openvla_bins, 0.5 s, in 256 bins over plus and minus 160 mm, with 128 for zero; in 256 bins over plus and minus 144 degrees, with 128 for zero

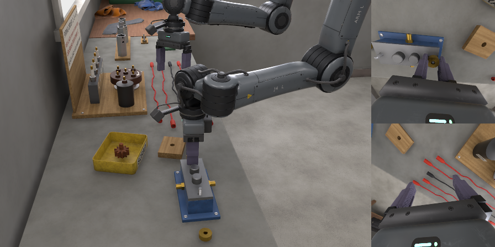R -41 -176 1172, -3 93 37, -78 -25 57, 94. L 17 84 932, 0 86 50, -4 -50 86, 27. Base. Camera 1465, 0 -87 -50

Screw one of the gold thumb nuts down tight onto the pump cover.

128 128 128 128 128 128 255 128 128 128 128 131 130 115 128 128 128
